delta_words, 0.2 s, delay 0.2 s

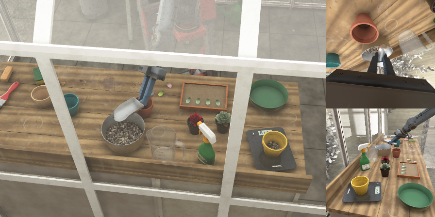R -144 1371 1185, -35 71 -61, 64 -29 -71, 17. Camera 1522, -3 77 64, 100 4 0

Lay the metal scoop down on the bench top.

R left 11 near 2 ccw 1 close 17
